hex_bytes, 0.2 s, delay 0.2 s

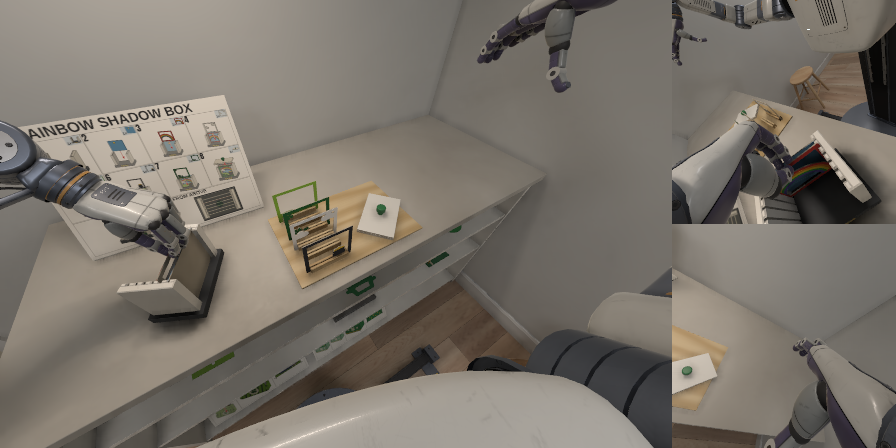R 311 124 452, 0 100 0, -26 0 97, 96, tips 15 -37 106, 21 130 107, 4 130 108, -12 131 104, -31 125 84. L -306 338 237, 8 100 -3, -100 8 -3, 0, tips 16 -43 122, 21 -56 124, 4 -55 123, -10 -40 67, -21 -39 60. Base. Camera 470, 0 75 67, 100 0 0

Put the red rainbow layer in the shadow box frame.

8008008008008008000008008008008008008008008008008008008008008008008028097D0800800800FFF7F08568278057D08177FE7D981C800800800800800800800800800
